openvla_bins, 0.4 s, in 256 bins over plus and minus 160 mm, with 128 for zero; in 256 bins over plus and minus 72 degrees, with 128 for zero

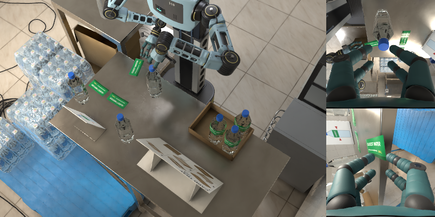R -110 -322 2234, -42 90 10, 30 3 95, 20, tips 18 -18 130, 19 18 130, -19 18 130, -19 -18 130. L -35 -239 1838, -19 29 94, -60 72 -35, 30, tips 19 24 131, 19 -23 131, -19 -23 130, -19 23 131. Base. Camera 1840, -5 -47 -88

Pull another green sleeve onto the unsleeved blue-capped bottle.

112 125 142 103 111 121 50 128 128 128 128 129 129 128 129 129 128 128 128 128 128 128 128 128 128 69 128 128 128 128 128 128 128 128 128 128 128 128 128 128 128
